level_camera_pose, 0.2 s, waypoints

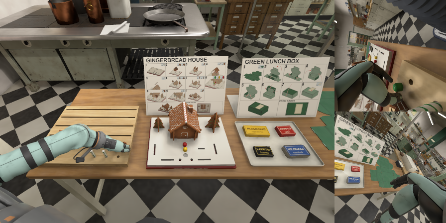R 501 210 135, 0 100 -1, 73 1 68, 81, tips 13 -10 103, 18 89 104, 3 90 105. L -194 589 364, 9 88 46, -98 0 19, 18, tips 13 -18 104, 12 -61 105, 6 -37 62. Base. Camera 1487, -1 71 70, 100 1 0
R625553284500600499573501568081t500500500i500500500m500500500 L452647341509588546402500519018t500500500i500500500m500500500 B500500500

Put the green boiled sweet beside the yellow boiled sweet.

R625553284499600499573501569081 L452649341509588546402500518014t500495500i500504500 B499500500
